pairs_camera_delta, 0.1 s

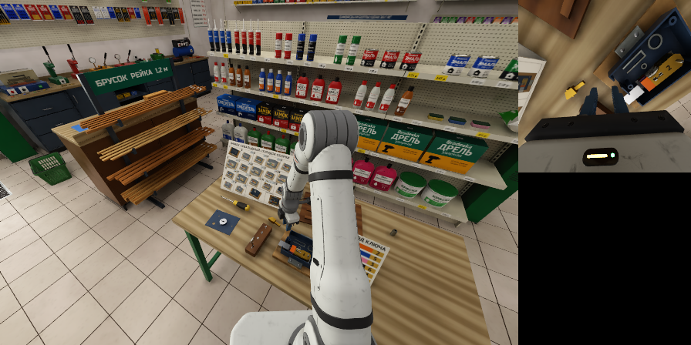R 126 240 864, 0 77 64, 28 61 -74, 26. Base. Camera 824, 0 -77 -64

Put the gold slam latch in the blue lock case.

position x=-10 y=-12 z=+15 rotation rx=+0.2 ry=+20.1 rz=+17.3 | base forward=+0 left=+0 turn_left=+0.0
